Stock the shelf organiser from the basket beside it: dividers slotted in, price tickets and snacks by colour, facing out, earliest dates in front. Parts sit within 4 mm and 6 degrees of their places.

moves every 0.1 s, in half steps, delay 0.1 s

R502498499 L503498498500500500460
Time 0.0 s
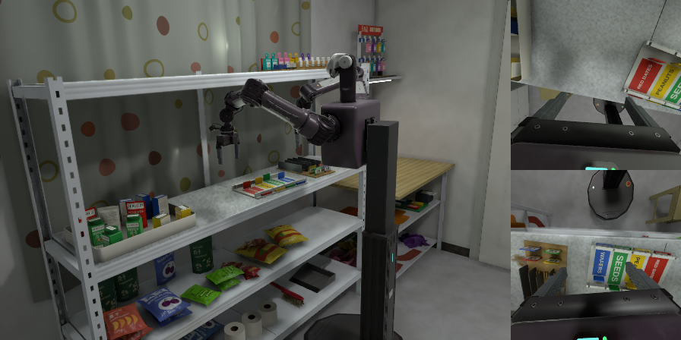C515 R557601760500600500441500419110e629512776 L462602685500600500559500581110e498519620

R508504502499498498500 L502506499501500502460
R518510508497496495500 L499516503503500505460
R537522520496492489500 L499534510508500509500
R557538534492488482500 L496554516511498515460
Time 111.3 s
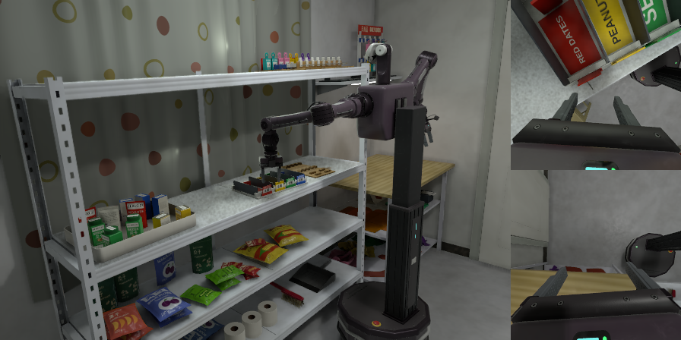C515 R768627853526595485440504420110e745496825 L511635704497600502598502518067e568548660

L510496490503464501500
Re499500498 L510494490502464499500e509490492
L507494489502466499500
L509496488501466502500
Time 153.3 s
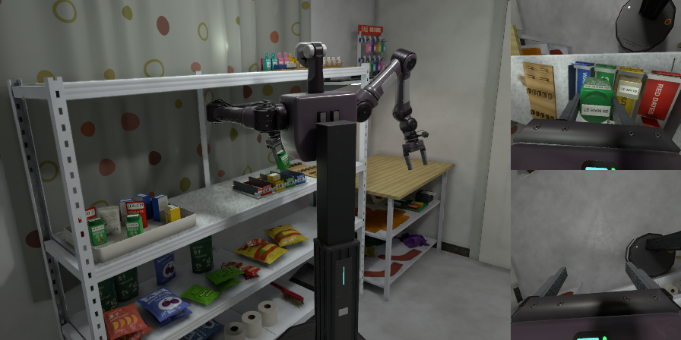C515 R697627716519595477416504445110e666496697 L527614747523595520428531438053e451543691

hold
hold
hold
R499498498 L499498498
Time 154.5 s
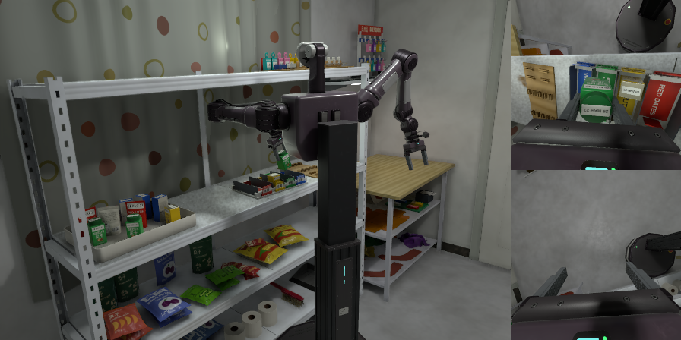C515 R698627716519595477416504446110e666496697 L527614747523595520428531438053e451543691

L497518499495500507500e517490518
L500536500492500509500e530484529
L503550501487500514500e545482541
L504558502487500517500e561482550
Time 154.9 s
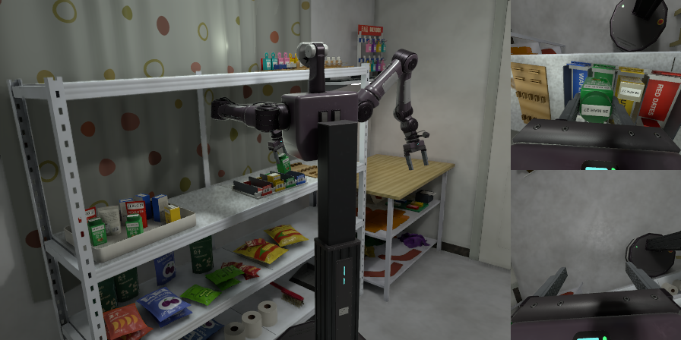C515 R698627717519595477416504445110e666496697 L527620748517597515426522436053e455541695

L504558502485500518500e563496549
L503550501487500514500e558500540
L502544499491500512500e554496534
L499530498493500508500e544498525
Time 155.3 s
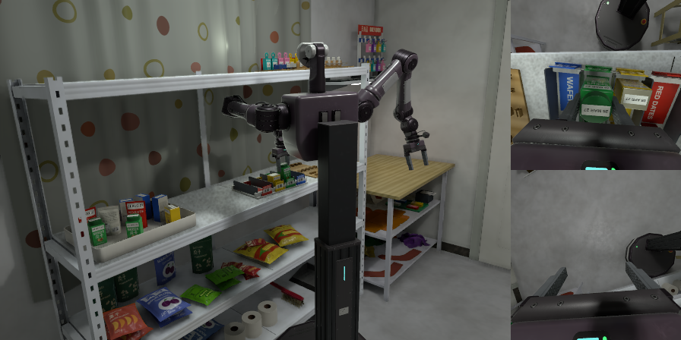C515 R698627717519595477416504445110e666496697 L529633749504600504424506435053e467539705

L501520497495500507500
L500514496
L498512497498500501500
L499506498
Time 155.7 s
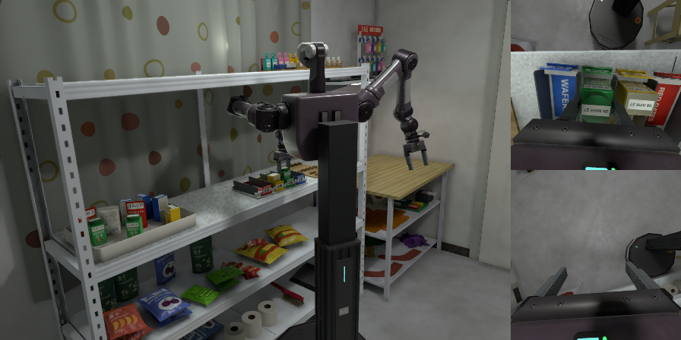C515 R698627717519595477416504445110e666496697 L529638749500600501424500435053e474540708

hold
hold
hold
L499502498500500500514
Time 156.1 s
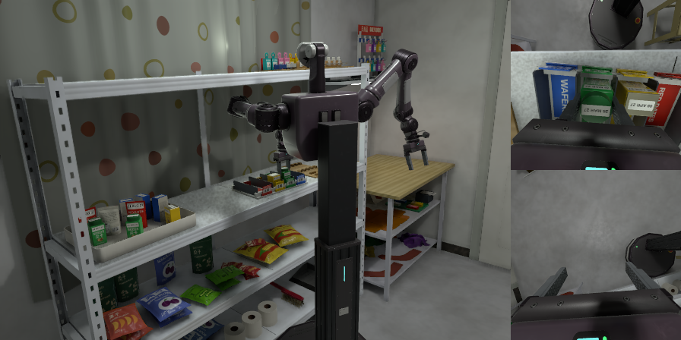C515 R698627716519595477416504445110e666496697 L529638749500600500424500435053e474540709

hold
hold
hold
hold
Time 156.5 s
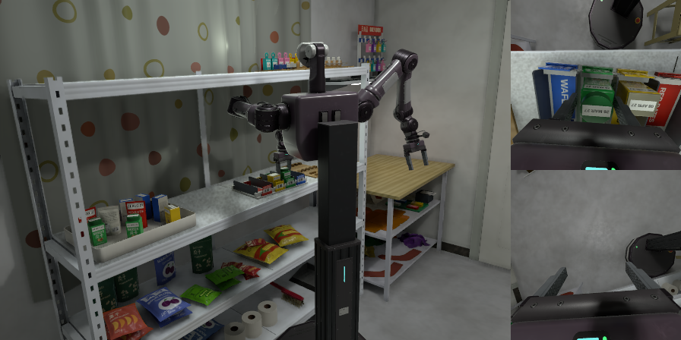C515 R698627717519595477416504446110e666496697 L529639749500600500424500435067e474540709

hold
hold
hold
hold
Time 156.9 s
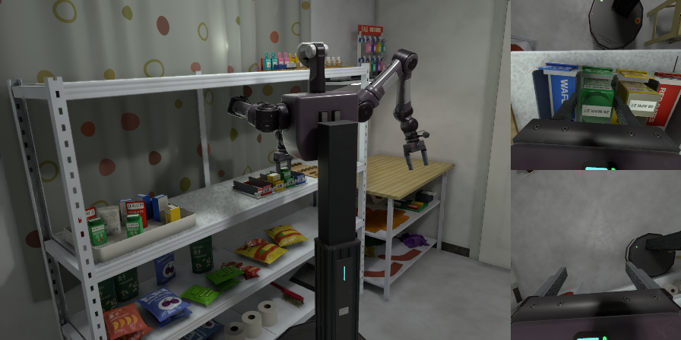C515 R698627716519595477416504446110e666496697 L529639749500600500424500435067e474540709

hold
L498488497502500496500
L500474496506500494500
L497458495512498489500
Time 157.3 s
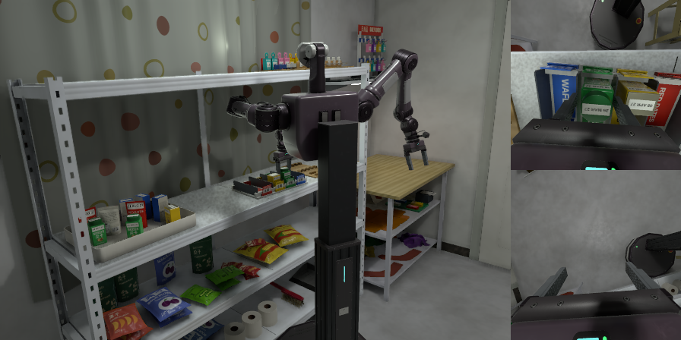C515 R698627717519595477416504446110e666496697 L529637749501600501424502435067e473540708

L492444493515496482500
L476442491515490478500
L460450486511482480500
L446470483505472485500
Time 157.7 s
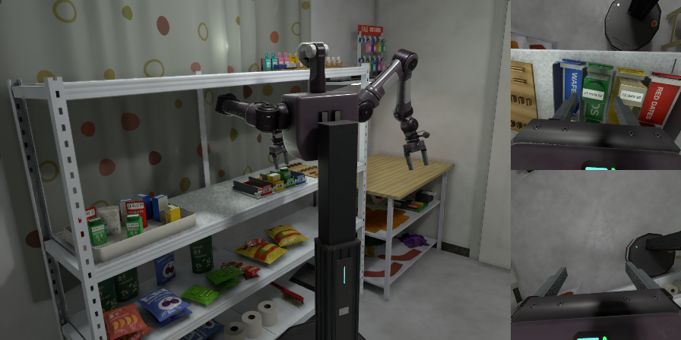C515 R698627716519595477416504446110e666496697 L526625748514598512430519431067e460537699

L438488480498466492500
L434498478494464494500
L431500477494464494500e464500449
L431500477495464496500
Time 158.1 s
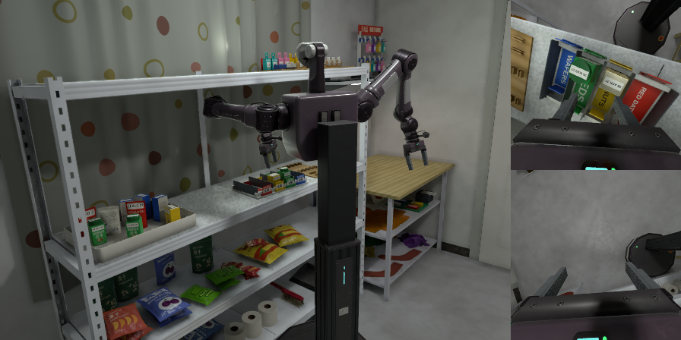C515 R698627717519595477416504446110e666496697 L512623744517597516451522415067e448538686

L430500475496464498500
L429500474496464498500
L430498475498464497500
L434498473498464497500
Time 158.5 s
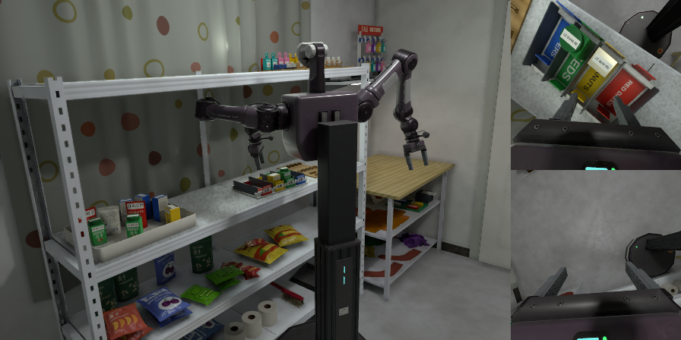C515 R698627716519595477416504446110e666496697 L496623739515597517478521405067e440539674

L436500472496462498500
L436500472498462497500
L435500471498464497500
L435500468498464497500
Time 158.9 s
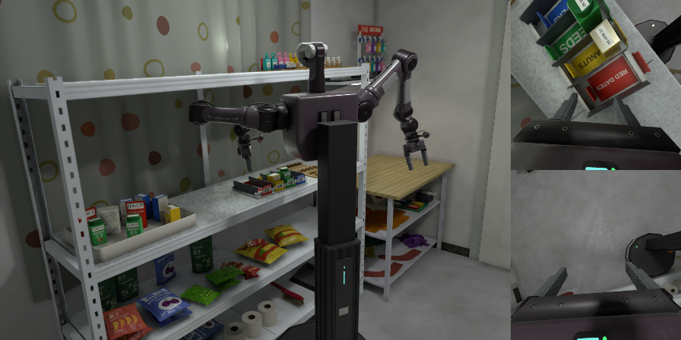C515 R698627717519595477416504446110e666496697 L482623734512597520507519402067e435541660

L437498467498464497500e492500447
L439498466498464497500
L442498467499464498500
L441500465499464498500
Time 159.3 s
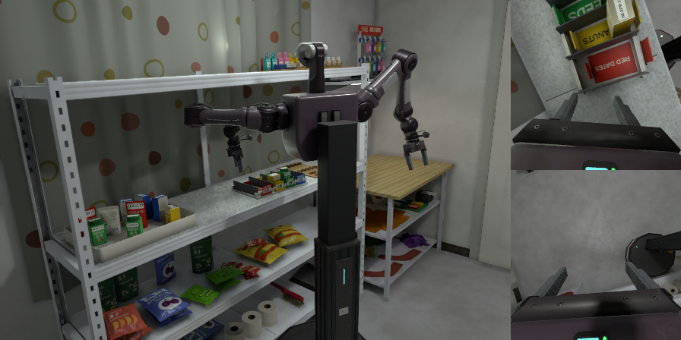C515 R698627716519595477416504446110e666496697 L468623727509597522534517408067e433542647

L442500464498464497500
L443500461498464497500
L443500461498464497500
L443500461500464496500
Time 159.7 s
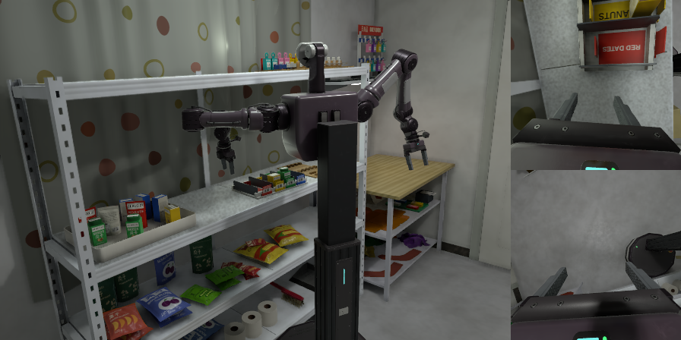C515 R698627716519595477416504446110e666496697 L455623719505597522559515421067e433544635

L445498460501462497500
L447498457499462498500
L449500456498464497500
L447500457500464496500
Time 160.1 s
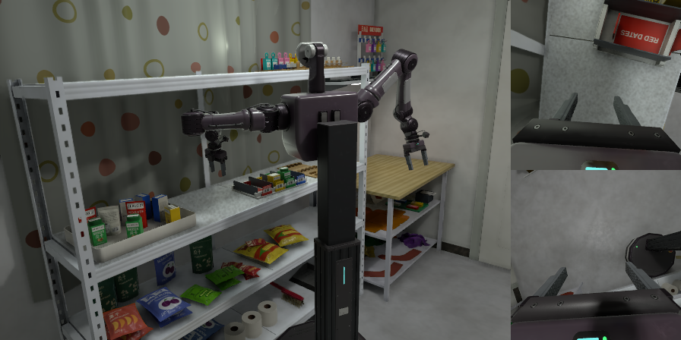C515 R698627716519595477416504446110e666496697 L443623710502597523580513441067e435546623

L449498456501464497500
L450498453501464497500
L451500452501464497500
L453500451501462497500
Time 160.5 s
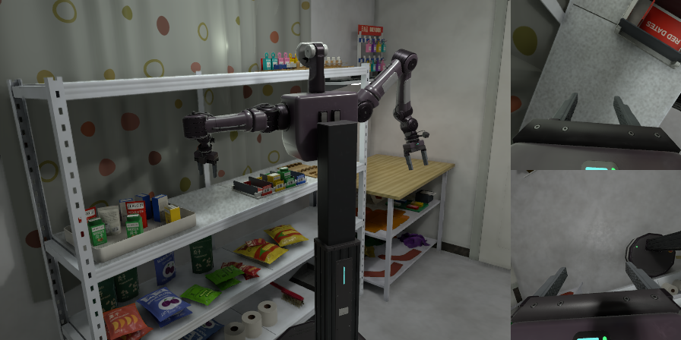C515 R698627716519595477416504446110e666496697 L431623701498597523593510466067e438548613

L453498451500462496500e519512466
L454498448500464496500e517514469
L454500448501464497500e519508468
L456500447501464497500e519498468
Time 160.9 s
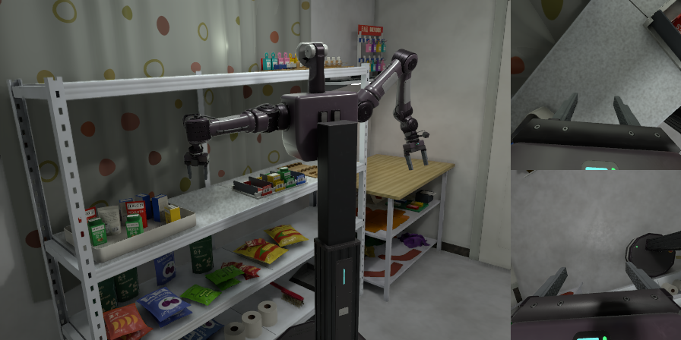C515 R698627716519595477416504445110e666496697 L421623690494597522600507494067e443551605

L457498446501464497500e519486468
L460500442501464497500e518482471
L458498443501464497500e519486473
L458498443503464498500e517490474
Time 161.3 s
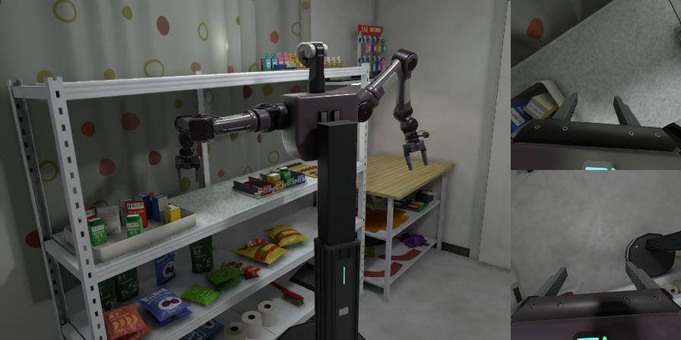C515 R698627716519595477416504446110e666496697 L411623678491597521597505522067e447549598

L462500441502462496500e520486475
L463500440501462497500e519486480
L461498440501464497500
L461498440502464499500
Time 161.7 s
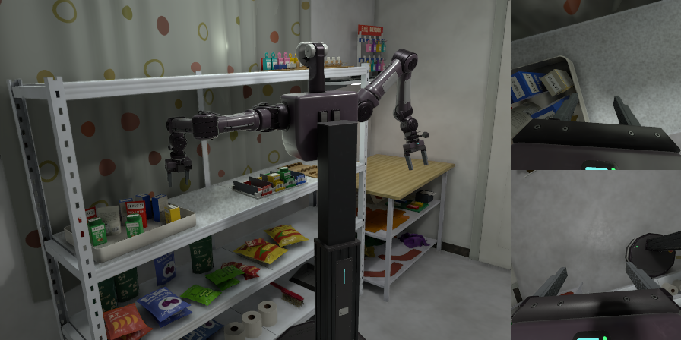C515 R698627716519595477416504446110e666496697 L402623665487597519587502549067e451546592

L462500439502464499500
L463500440503464498500
L463498440503464498500e511486491
L465498444501466497500
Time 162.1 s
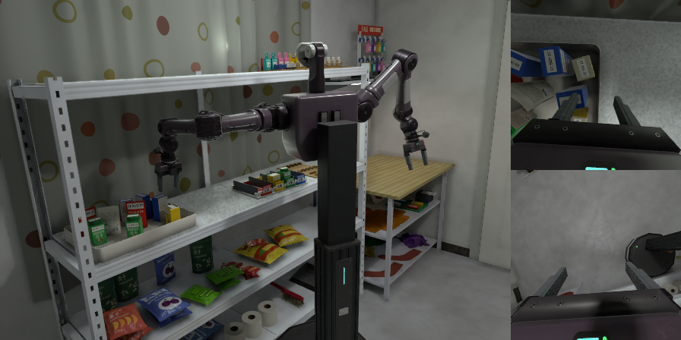C515 R698627716519595477416504446110e666496697 L393623652484597517570499572067e455545589

L468500449501470497500
L477502465502478499500
L488504479499488498500
L497502490499494498500
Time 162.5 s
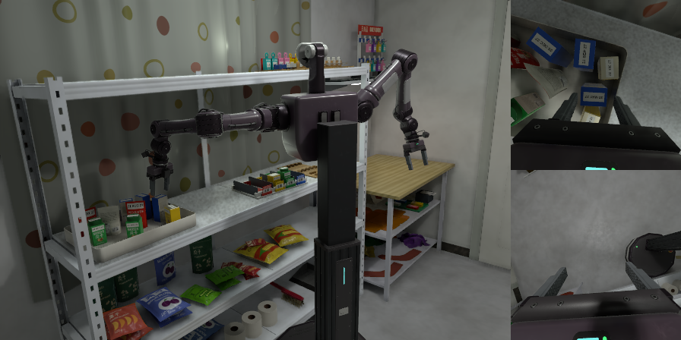C515 R698627716519595477416504446110e666496697 L387623642482597514554497584067e456543588

hold
L502498499
hold
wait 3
L504498500
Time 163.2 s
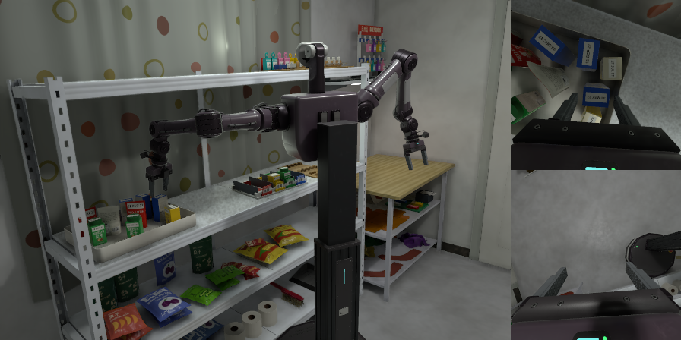C515 R698627716519595477416504446110e666496697 L386624642483598514553497585067e455543588

hold
hold
hold
L502504499497500499500
L503512501494502494500e484492516
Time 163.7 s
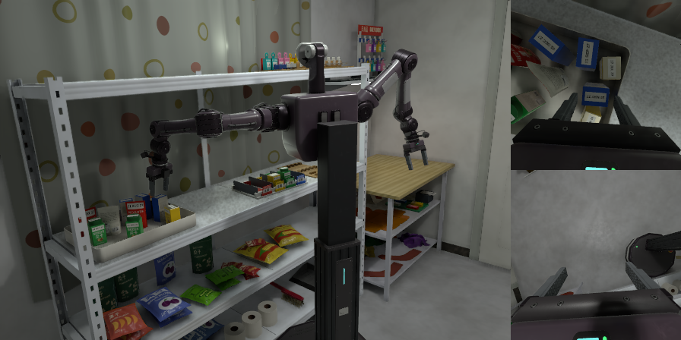C515 R698627716519595477416504445110e666496697 L387624642483598513553498585067e456543588

L503528501490502487500e469486534
L503544501486502483500
L502552499486500483500
L500552500488500484500
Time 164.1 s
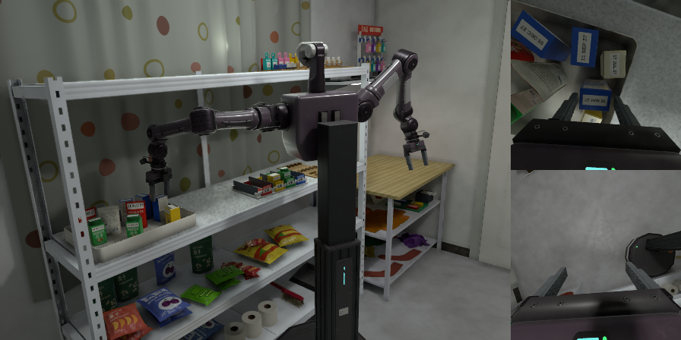C515 R698627716519595477416504446110e666496697 L387631642493600505554500584067e449542595

L502540499492500491500
L502524496495500496500
L502510496
hold
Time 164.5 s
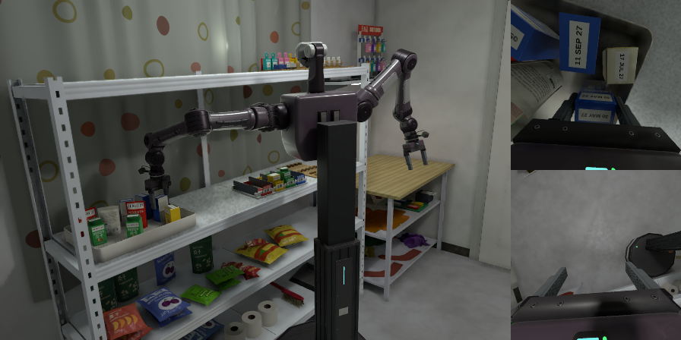C515 R698627716519595477416504446110e666496697 L387639642500600499554500584067e444543603

hold
L502498499
L502498499501500502497
hold
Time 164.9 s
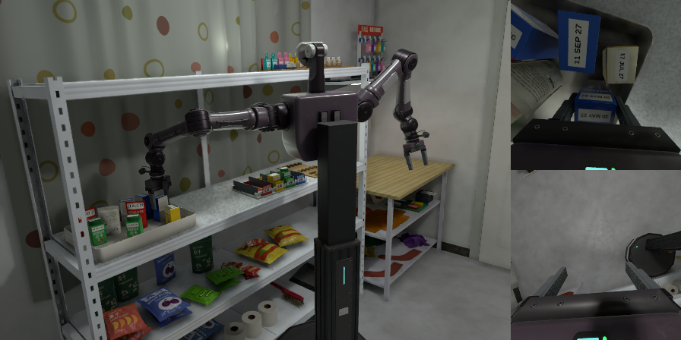C515 R698627716519595477416504445110e666496697 L387639642500600500554500584067e443544604

hold
L501498497500500500496
hold
L502498499500500500497
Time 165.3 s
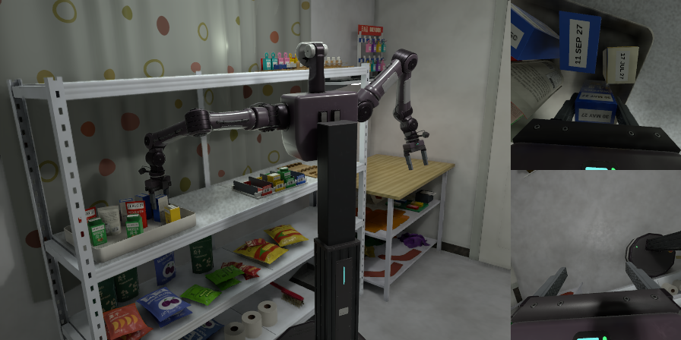C515 R698627716519595477416504446110e666496697 L387639642499600500554501584063e444543603

hold
L503500498500500500497
hold
L502498499500500500497
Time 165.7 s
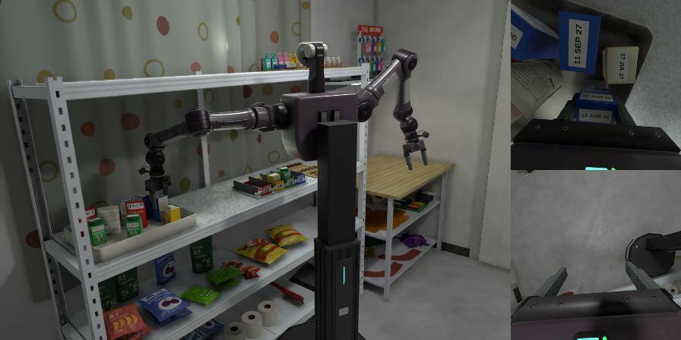C515 R698627716519595477416504445110e666496697 L387640642499600500554501584057e444543603

hold
L502498499
hold
L503498498500500500497
L502498499500500500496
L501498497500500500509
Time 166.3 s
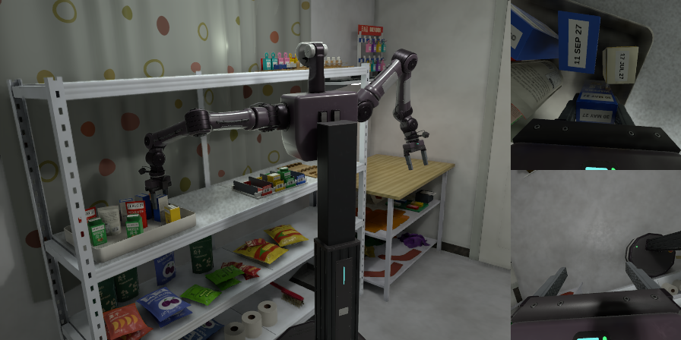C515 R698627716519595477416504445110e666496697 L387639642500600500554501584054e444544603

hold
hold
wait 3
L503486498503500501500
L503470498505500504500
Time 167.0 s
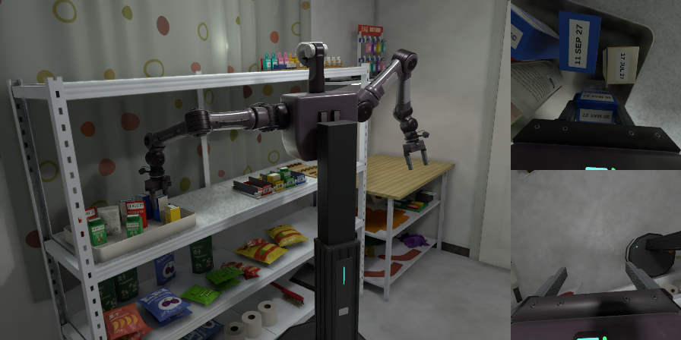C515 R698627716519595477416504445110e666496697 L387639642500600500554501584054e443544603

L507450496509500511500
L510432494515500519500
L511422491517500522500
L512418493520500523500e564496435
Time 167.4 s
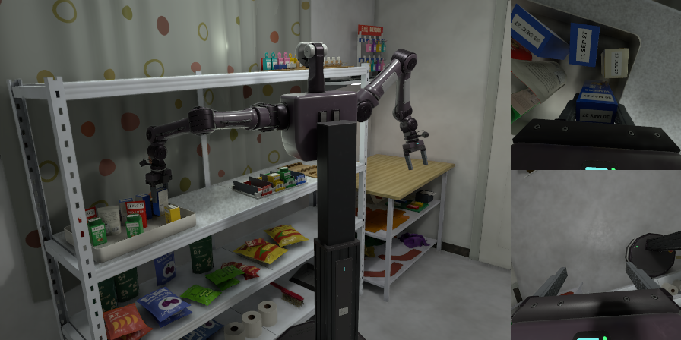C515 R697627716519595477416504445110e666496697 L387629642491599507554499584054e450541594

L512420497520504523500e566504441
L515424505517508522500
L526442524513516518500
L537462544507526512500
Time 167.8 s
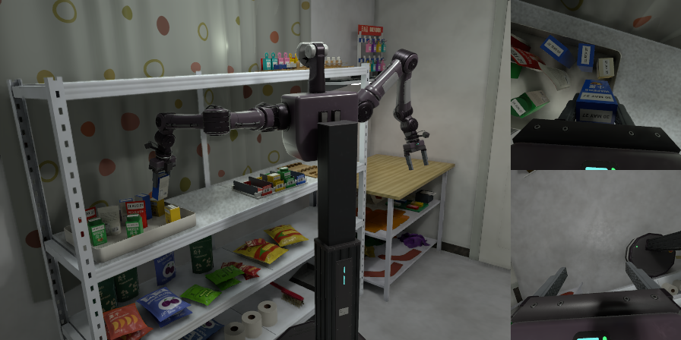C515 R698627716519595477416504445110e666496697 L390612641474594521556497583054e465540581

L541482555501532509500
L542494561497536506500
L542500561498536504500
L544500560498536504500
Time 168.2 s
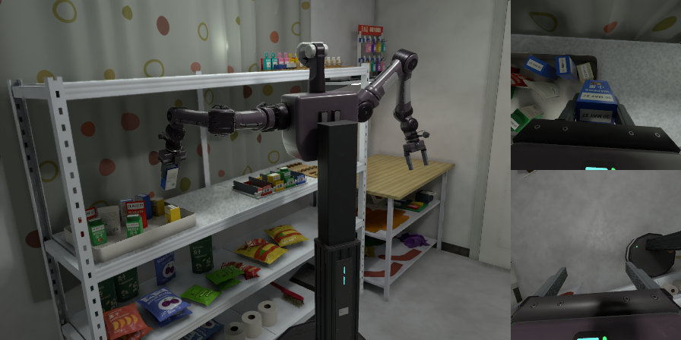C515 R698627716519595477416504446110e666496697 L399607653473592529574501567054e468540579

L544500560498536504500e478508515
L544500560498536504500
L544498560498536504500
L546498559496536505500
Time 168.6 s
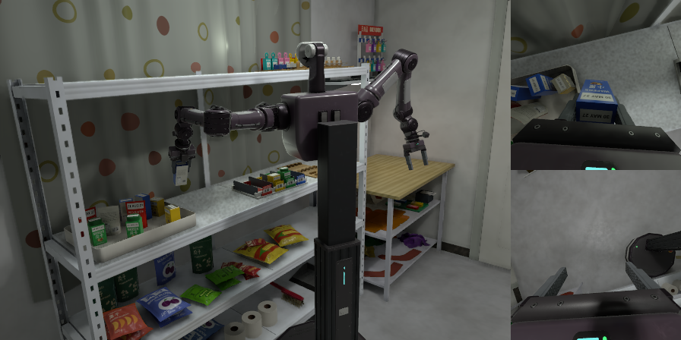C515 R698627716519595477416504445110e666496697 L409607667479592534590505544054e463541582

L546498556499536505500
L546500556499536505500
L547500554499536505500
L549498553499536505500
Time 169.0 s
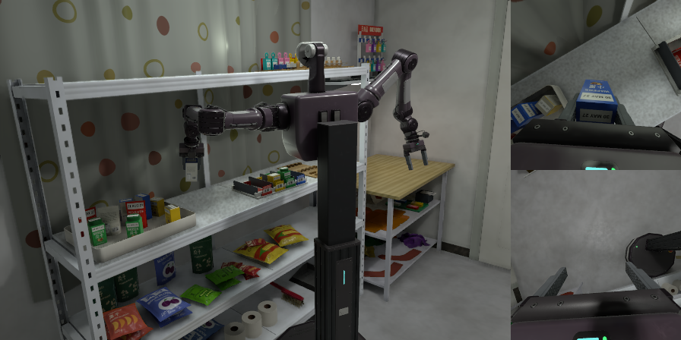C515 R698627716519595477416504445110e666496697 L419607680485592537598509517054e457540587

L549498553500536504500
L551498552500536504500e470512536
L550498550499536505500
L550498550499534505500
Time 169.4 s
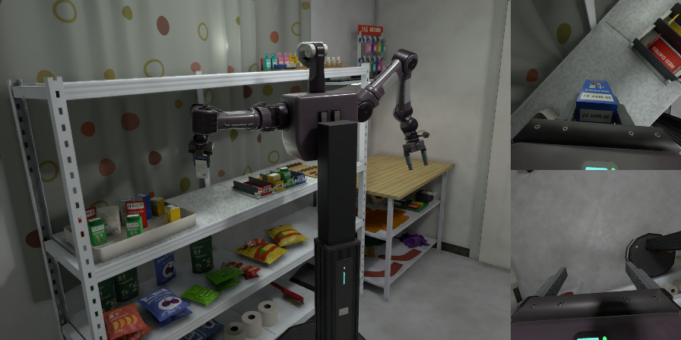C515 R698627716519595477416504445110e666496697 L430607693492592539599513489054e450542594

L553500548500534504500
L553498548500536504500
L554498545501536506500
L555498544501536506500
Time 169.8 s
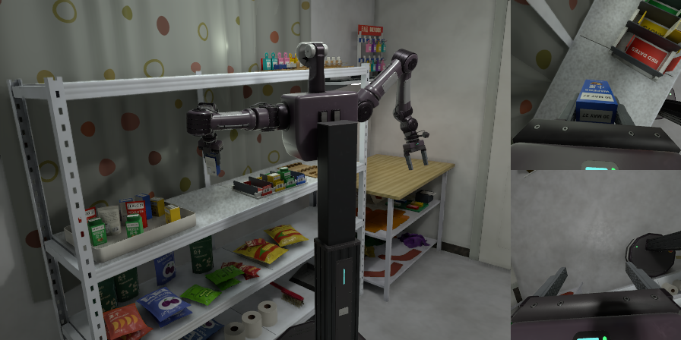C515 R698627716519595477416504445110e666496697 L441607704499592539591517463054e443543603

L555498544500536504500
L555498544500536504500
L556498541501536506500
L558498540501536506500
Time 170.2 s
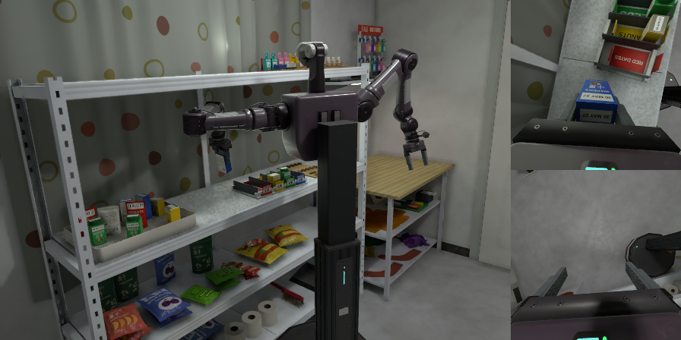C515 R698627716519595477416504446110e666496697 L453607715506592539576521439054e438545615

L560498539503534505500
L560498539503534505500
L560498537503536505500
L560500537503536505500
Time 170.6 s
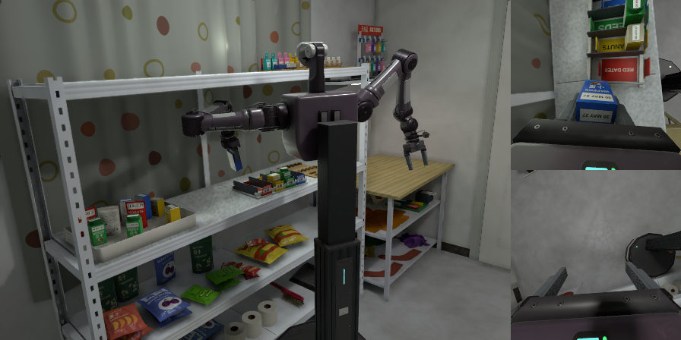C515 R698627717519595477416504445110e666496697 L467607724513592537556525421054e434548629

L562500536504536507500e495506572
L564498535504536507500e499500574
L564498535503534505500
L565498532503534505500
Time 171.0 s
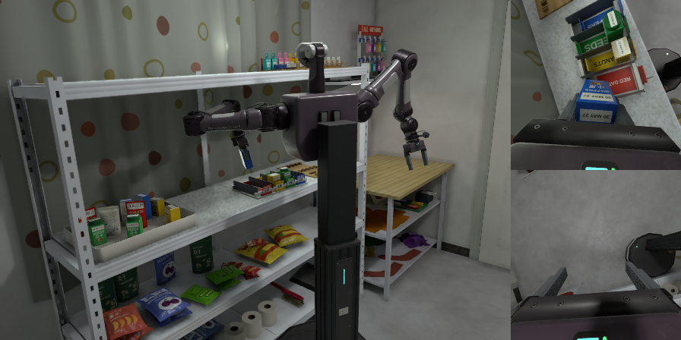C515 R698627717519595477416504446110e666496697 L481607733518592535530529409054e433550645

L565498529506536506500e509486568
Re504500502 L567498528506536506500e513470566
L567498528506534506500e515478570
L569500527506534506500e521494569
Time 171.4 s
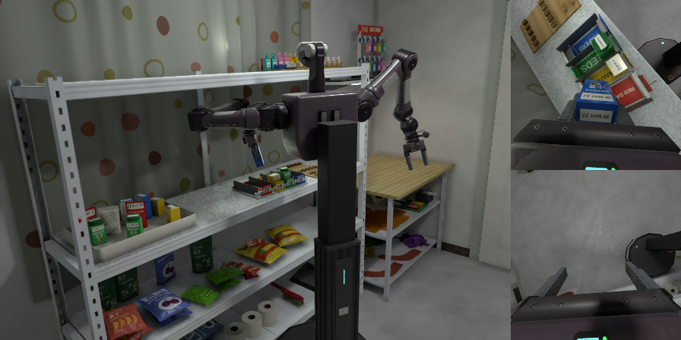C515 R698627717519595477416504445110e666496697 L495607741523592532503532405054e435547660

L570500525505536504500e527496567
L570498525505536504500
L570496525506536506500
L570498525507534505500
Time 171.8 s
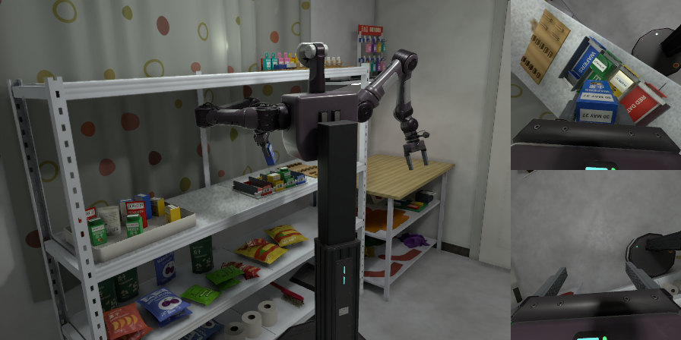C515 R698627717519595477416504446110e666496697 L511607747527592528476535409054e441545675

L571498524508534507500
L570498522509534508500
L570498522512534509500
L569502520510532510500
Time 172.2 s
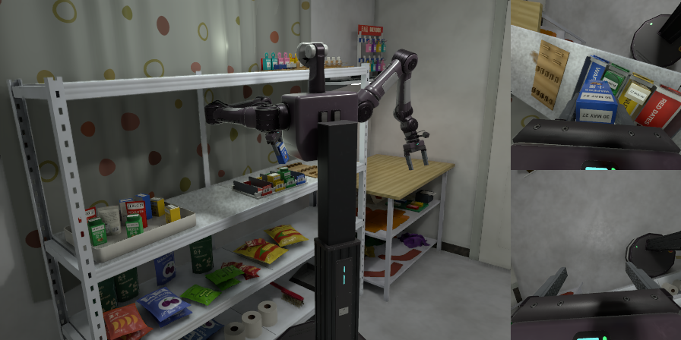C515 R698627717519595477416504445110e666496697 L528607753529592525450537422054e450544690

L564520519505528513500
L552540518498524517500e571490559
L535556512490514519500e575488554
L517560506486506520500e578484547
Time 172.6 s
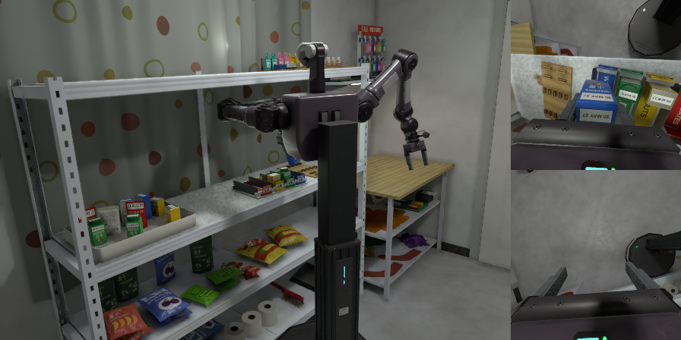C515 R698627716519595477416504446110e666496697 L542612758525594522430533436054e463543702

L505548501487502514500e557490532
L500530500493500508500e539498519
L497514495498500504500
hold
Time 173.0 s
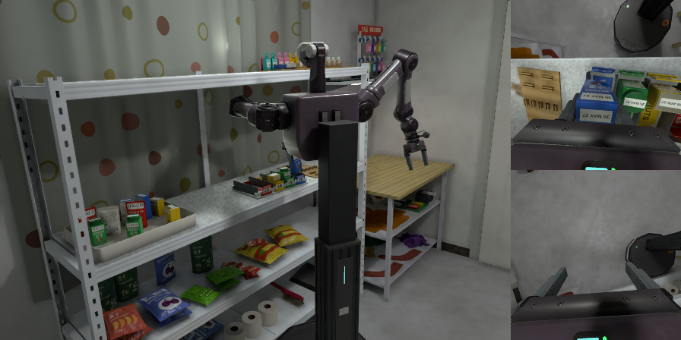C515 R698627717519595477416504445110e666496697 L545623760514598513426519436054e475541709

hold
hold
L499504498497498502500
L497514499494498506500e528492512
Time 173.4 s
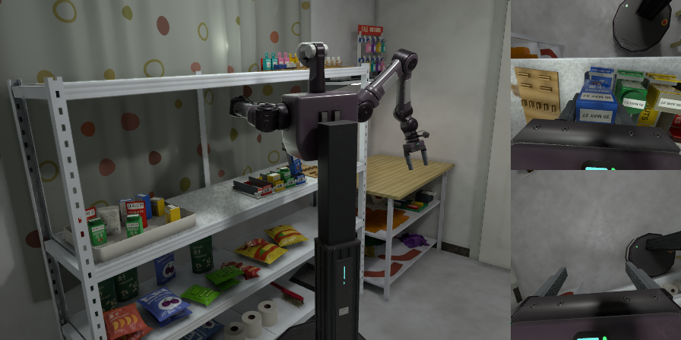C515 R698627716519595477416504446110e666496697 L544624760514598513425519436054e475541709

L497530499492500509500e541486515
L500542500489500513500
L503542501489500513500
L504534500492500509500e551508517
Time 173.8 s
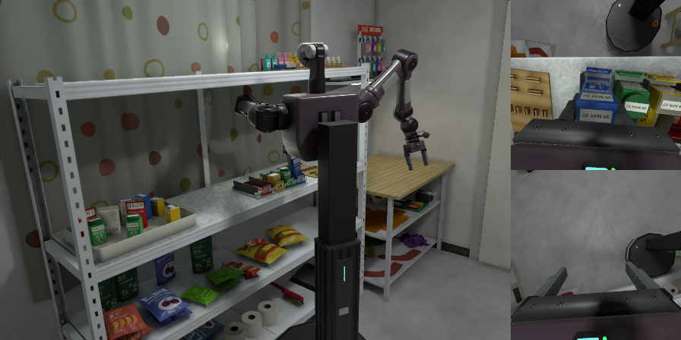C515 R698627717519595477416504446110e666496697 L544630760507600506425509434054e484540713

L501526497495500507500e541500511
L498518497496500505500e532496507
L498514497498500504500
L499510498
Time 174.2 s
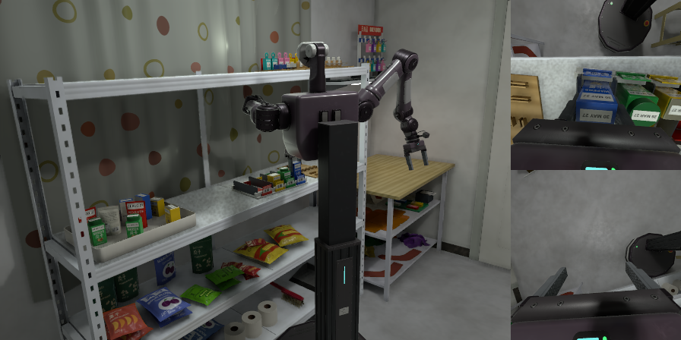C515 R698627717519595477416504445110e666496697 L545637761501600500425501434054e492540715

hold
L499502498
hold
hold
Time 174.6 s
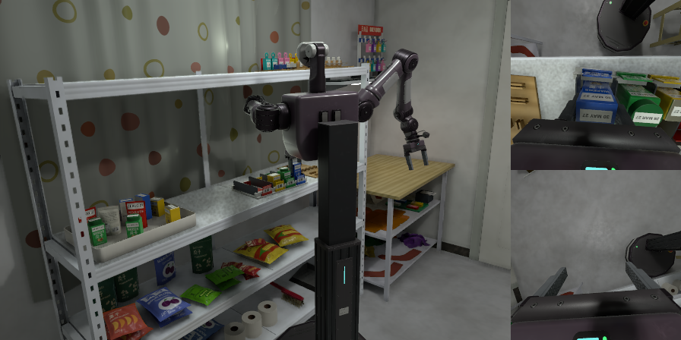C515 R698627716519595477416504445110e666496697 L545638761500600500425500434054e493541715

L499502498500500500512
hold
hold
hold
